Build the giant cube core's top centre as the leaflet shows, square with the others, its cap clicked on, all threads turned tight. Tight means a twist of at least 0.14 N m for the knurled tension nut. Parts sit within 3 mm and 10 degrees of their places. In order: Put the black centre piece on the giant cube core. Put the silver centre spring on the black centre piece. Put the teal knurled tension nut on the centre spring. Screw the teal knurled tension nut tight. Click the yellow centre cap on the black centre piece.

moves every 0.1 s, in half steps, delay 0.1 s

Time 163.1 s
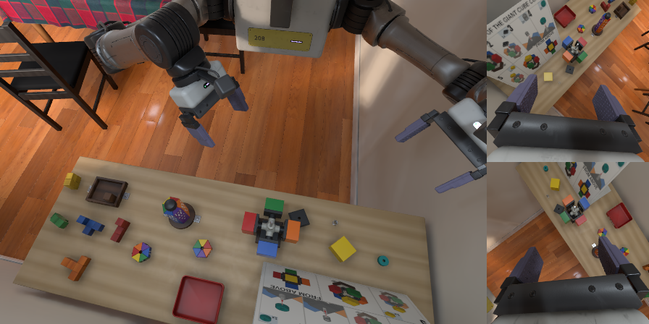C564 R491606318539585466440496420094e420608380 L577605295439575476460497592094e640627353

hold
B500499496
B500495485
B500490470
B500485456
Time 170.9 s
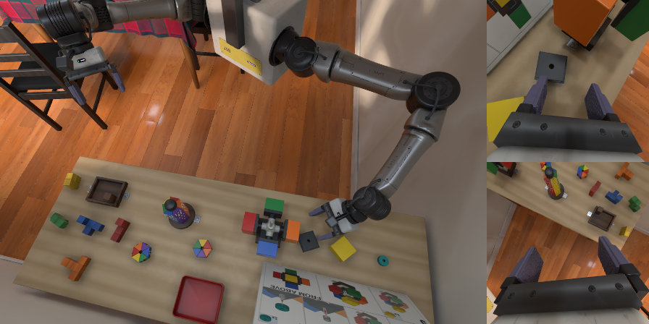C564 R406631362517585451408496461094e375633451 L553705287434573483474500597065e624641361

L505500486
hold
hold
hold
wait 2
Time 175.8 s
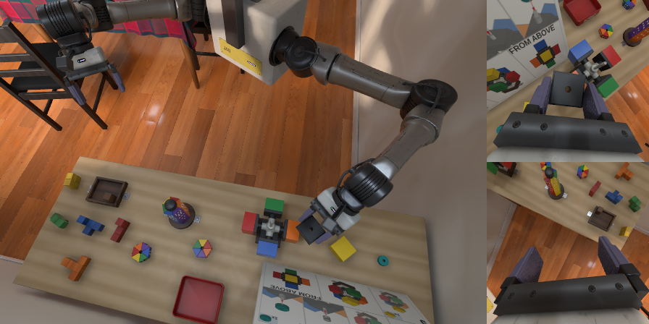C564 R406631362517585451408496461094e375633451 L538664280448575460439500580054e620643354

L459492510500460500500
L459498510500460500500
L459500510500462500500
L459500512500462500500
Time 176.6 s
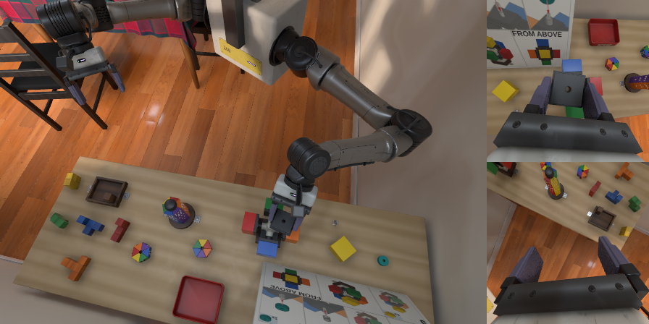C564 R406631362517585451408496461094e375633451 L522663284475575439408500538054e607654341

L477502508500476500500
L481506506500482500500
L488510503500488500500
L493514503500492500500
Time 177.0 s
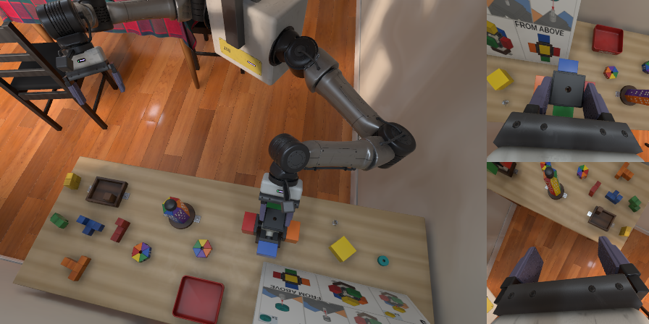C564 R406631362517585451408496461094e375633451 L517664285485575436403499523054e598660334

L497512500
L499508502
L500504500
hold
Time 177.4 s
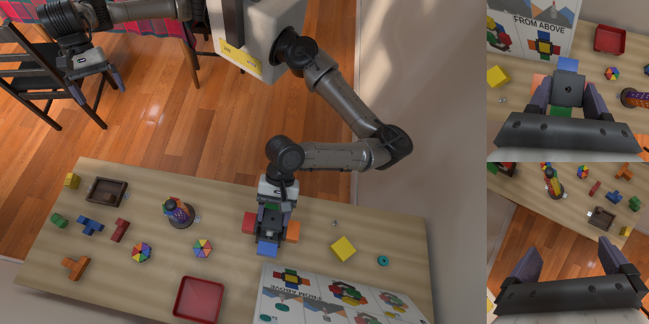C564 R406631362517585451408496461094e375633451 L516666286486575435402500520054e597661333

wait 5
L500502500
L497504500
L497508500
L500510500
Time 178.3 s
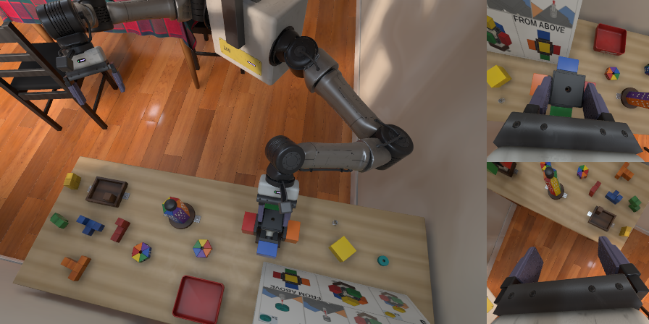C564 R406631362517585451408496461094e375633451 L516667286486575435402500520054e597661333

L500510500
L500512500
L500510500
hold
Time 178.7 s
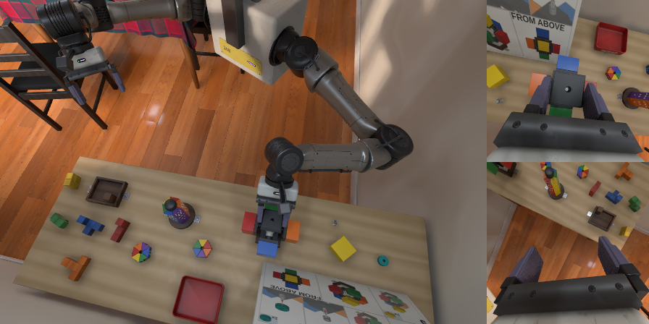C564 R406631362517585451408496461094e375633451 L516669286486575435402500520054e597661334

hold
hold
L500506500
L500516500
L500530500
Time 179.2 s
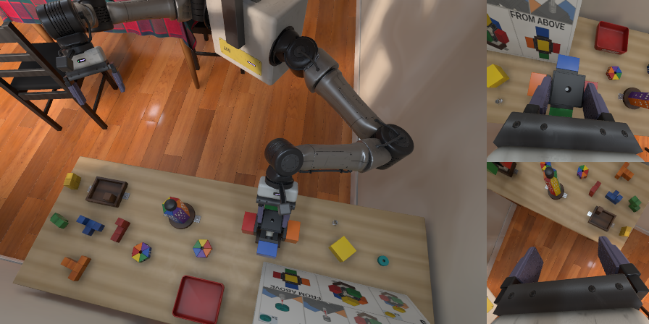C564 R406631362517585451408496461094e375633451 L516670286486575435402500520054e597661334

L500538500
L500536500
L500532500
L500522500
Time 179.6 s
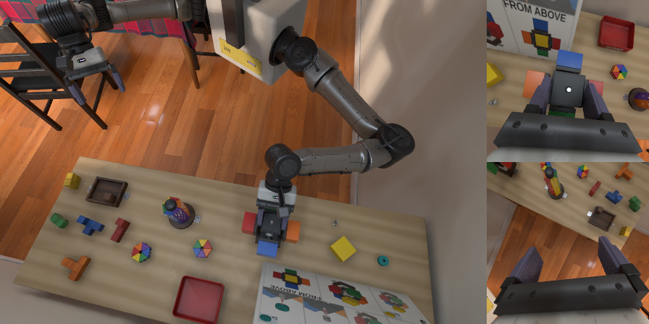C564 R406631362517585451408496461094e375633451 L516678285486575435402500520054e599662335

L500512500500500500515
L500504500
hold
L500500500
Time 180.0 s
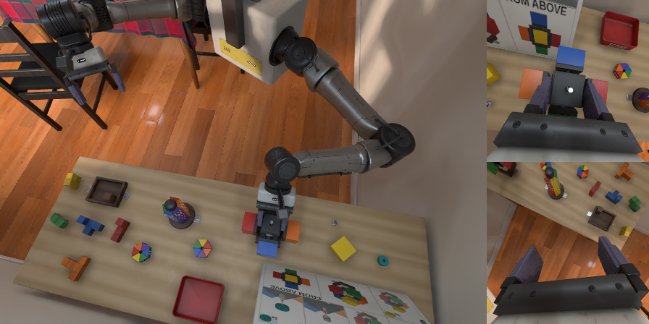C564 R406631362517585451408496461094e375633451 L516680285486575435402500520055e600663336

hold
hold
hold
hold
L500486500
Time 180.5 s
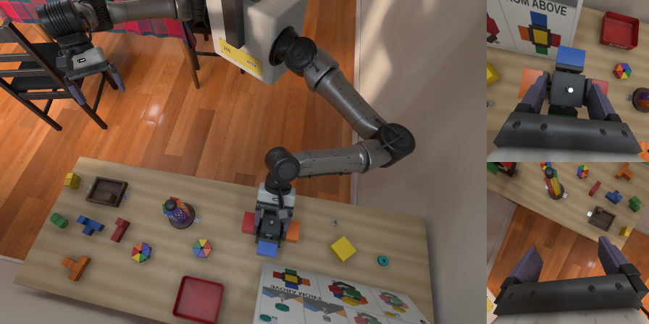C564 R406631362517585451408496461094e375633451 L516680285486575435402500520069e600663336

L502470501
L513450502500498500500
L528440503500496500468
L549444504500494500500
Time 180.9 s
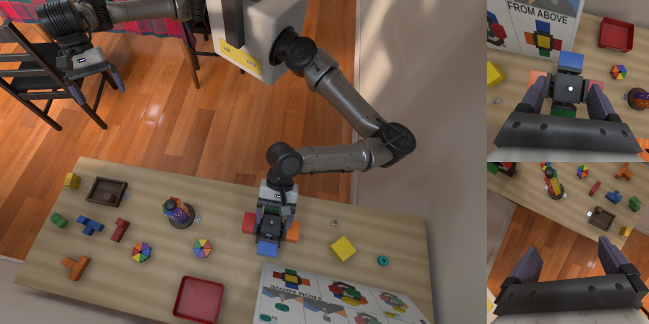C564 R406631362517585451408496461094e375633451 L518673286487575435402500519069e600661335

L568460505500490500500
L587478506498488499500
L600494508498486499500
L607506509498486499500e580424587
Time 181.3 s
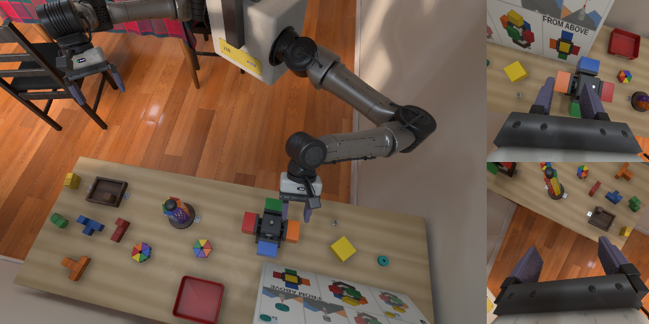C564 R406631362517585451408496461094e375633451 L533665287492575434401500512040e609652343

L606514507497486500500e569426592
L597536509499486502500e554436586
L586558508500488500500
L571576507500490500500
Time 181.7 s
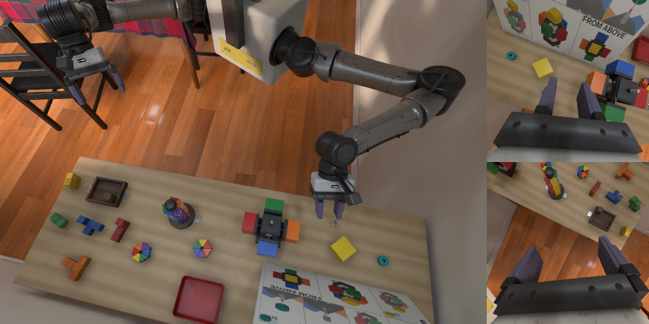C564 R406631362517585451408496461094e375633451 L555671289499574432400500502037e624637361

L560586506498492499500
L549594504498494499500
L539594504500494500500
L528584503
